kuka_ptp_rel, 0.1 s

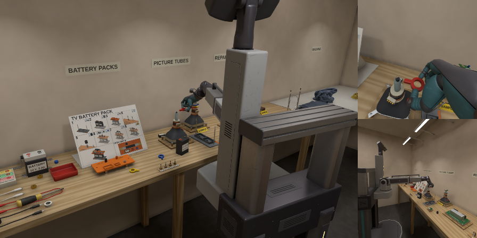R joints 13 96 149 31 -64 -12, 772 -44 1019, 1 40 -91, 100 2 2, 12, tips 18 26 104, 17 72 105, 7 33 76, -8 29 68, -17 31 60. Torso joints 630. Base. Camera -748 727 1603, 84 -41 -35, -43 -90 2

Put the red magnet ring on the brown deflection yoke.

PTP_REL {A1 -0.20, A2 0.06, A3 -0.7, A4 -0.12, A5 0.05, A6 0.23}
GRIP(0.0)
